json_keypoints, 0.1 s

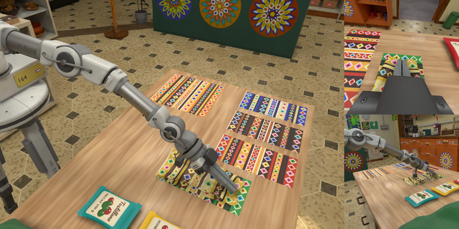R 875 70 738, 81 -3 -59, -4 -100 0, 2. Camera 915 -407 1368, -34 70 -63, 90 44 0
{"arm": {"points": [778.6, 74.2, 809.2, 875.9, 81.2, 738.5, 875.0, 59.4, 738.5]}}

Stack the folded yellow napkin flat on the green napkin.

{"arm": {"points": [778.9, 74.0, 808.9, 876.2, 80.2, 738.4, 875.5, 60.2, 738.4]}}
